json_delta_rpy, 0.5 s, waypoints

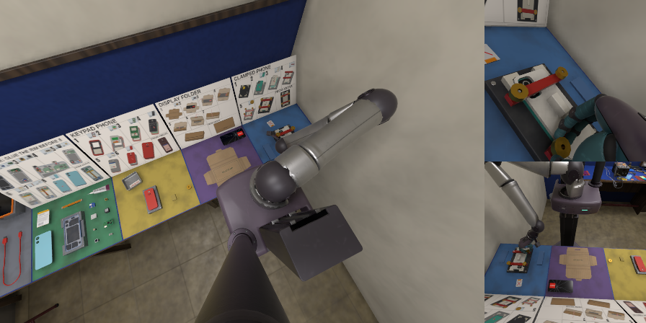R 293 -281 59, 2 -3 -100, 41 -91 4, 18, tips 15 30 124, 24 62 126, 7 63 126, -9 40 58, -21 40 53. Base. Camera -7 130 932, 33 -14 -93, -39 -92 0

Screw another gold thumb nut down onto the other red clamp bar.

{"arm": {"position": {"x": 1.9, "y": 1.7, "z": 0.3}, "rotation": {"roll": 0.2, "pitch": 0.2, "yaw": -70.0}, "grip": 0.02, "thumb": {"thumb_x": 1.0, "thumb_y": 16.2, "thumb_z": -5.1}, "index": {"index_x": -2.0, "index_y": -6.9, "index_z": -3.1}, "middle": {"middle_x": -1.2, "middle_y": -9.9, "middle_z": -3.9}, "ring": {"ring_x": -0.7, "ring_y": 2.7, "ring_z": -2.4}, "little": {"little_x": 0.0, "little_y": 1.0, "little_z": -1.8}}, "base": {"forward": 0.1, "left": 0.2, "turn_left": 0.0}}
